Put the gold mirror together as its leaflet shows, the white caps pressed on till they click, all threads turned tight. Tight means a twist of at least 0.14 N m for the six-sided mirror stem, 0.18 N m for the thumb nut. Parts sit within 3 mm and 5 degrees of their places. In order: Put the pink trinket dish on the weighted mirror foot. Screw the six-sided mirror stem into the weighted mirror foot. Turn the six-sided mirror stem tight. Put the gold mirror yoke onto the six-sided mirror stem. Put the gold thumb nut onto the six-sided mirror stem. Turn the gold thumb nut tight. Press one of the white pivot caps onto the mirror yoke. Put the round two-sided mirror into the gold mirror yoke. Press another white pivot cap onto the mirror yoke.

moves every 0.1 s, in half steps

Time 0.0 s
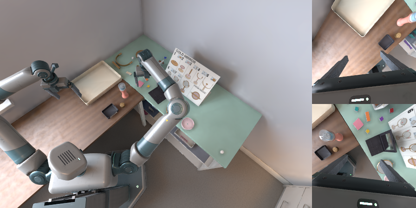C563 R487720401500600500599500511128e531670330 L361711371500600500599500511128e292661323

R499498497500500500496 L499498497
R505502496504498505500
R513512493509496512500
R530526487518494526500e577550449
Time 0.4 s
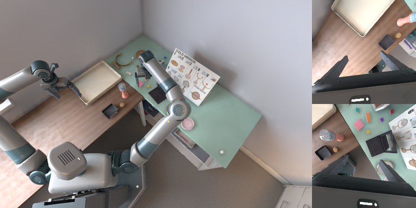C563 R488722401496600503599503512124e534672329 L361711371500600500599500511128e292661323

R550544480528490541500e617592419
R567556471534488549500e639632395
R579566462534488549500
R586570452529490542500e616682395
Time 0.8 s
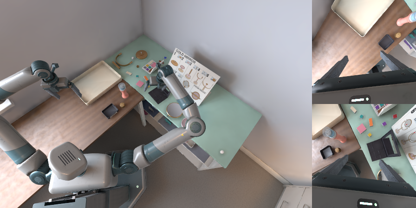C563 R500731396470593520594526521124e554690313 L361711371500600500599500511128e292661323

R592576442519494527500e588674405
R600580432e564650407
R603580427504498505500
R601578426
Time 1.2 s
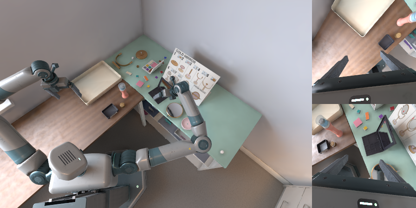C563 R516745385461589525591533525124e567717297 L361711371500600500599500511128e292661323

R601580426
R602578424496502495500
R607572416491504488500
R609562408483506477500
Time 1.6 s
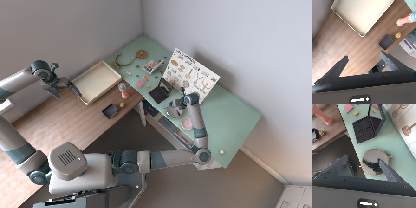C563 R533758373464590524592530523124e570735284 L361711371500600500599500511128e292661323

R612548398475508467500
R605534403472508464500
R584520421475508467500
R561512440479506472500e502494485
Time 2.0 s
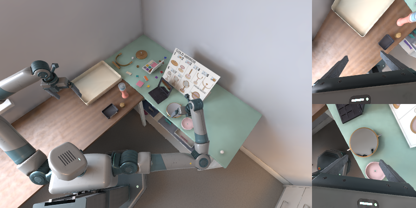C563 R549764358481597512597517516124e570741277 L361711371500600500599500511128e292661323

R547508453483506477500e502482488
R542506457485504478500e504476481
R541506459486504481500e504472477
R540504461487504481500e503470479
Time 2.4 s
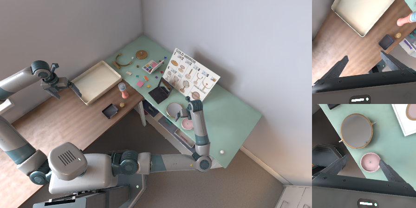C563 R557765351493600504599506512124e570739274 L361711371500600500599500511128e292661323

R538504462489504482500e503470474
R525502473
R513500485495502493500
hold
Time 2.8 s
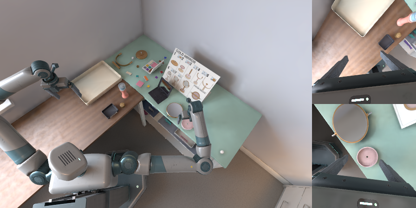C563 R561766347500600500599500511124e571735271 L361711371500600500599500511128e292661323

hold
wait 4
R497496496
hold
hold
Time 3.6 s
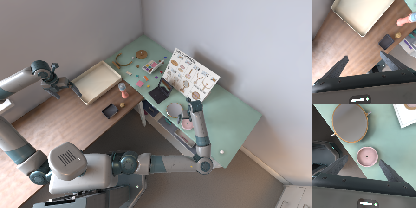C563 R561766347500600500599500510124e571735271 L361711371500600500599500511128e292661323

hold
R508510498e500494491
R519526499e501490482
R521548500502500501500e501484470
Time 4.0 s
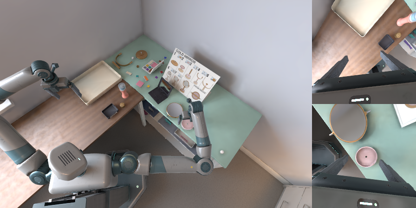C563 R563769347500600500599500510124e571734270 L361711371500600500599500511128e292661323

R518562501
R510556499
R505542498
R501524498
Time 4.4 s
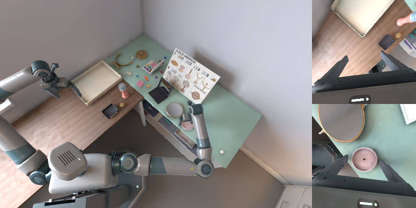C563 R565778347499600500599501510124e571733265 L361711371500600500599500511128e292661323

hold
hold
hold
R498498499501500498461
hold
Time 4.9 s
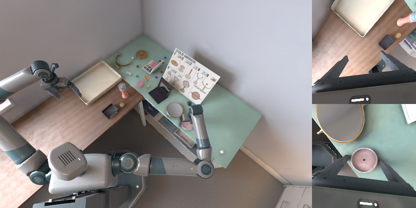C563 R565779347500600500599500510124e570733265 L361711371500600500599500511128e292661323

hold
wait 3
R499494497
R499474497
R499450497
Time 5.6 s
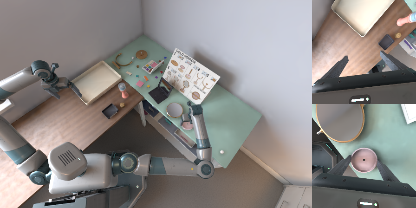C563 R565778347500600501599500510099e570733265 L361711371500600500599500511128e292661323

R498430499
R497426498e502478522 Le503502504
R499444497e500478516
hold
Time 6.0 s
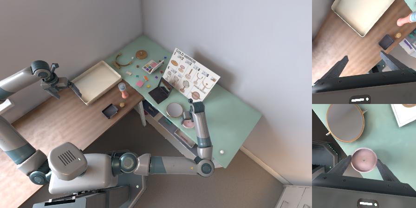C563 R565767347500600501599500510099e571730267 L361711371500600500599500511128e292661323

hold
hold
hold
R497496498
R497492498 L497494498
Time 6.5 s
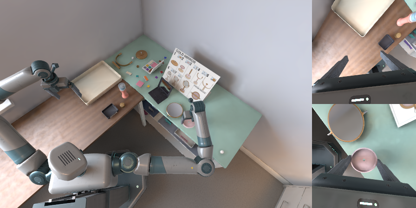C563 R565766347500600501599500510099e571730268 L361711371500600500599500511128e292661323

R498484499e501486503 L497486498e502488501
R498472499e501474503 L498474499e502476501
R499460497e501460503 L499462497e502462501
R499450497e501452503 L499452497e502454501
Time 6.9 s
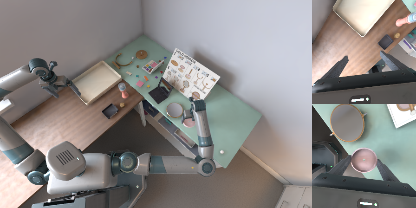C563 R565762347500600500599500510099e571726268 L361707371500600500599500511128e292657323

R499440497e500448504 L497442496e503448502
R498434499e501444507 L497436496e503444502
R498430499e501442507 L499432497e504442500
R498438499e500444504 L498440499e503444502
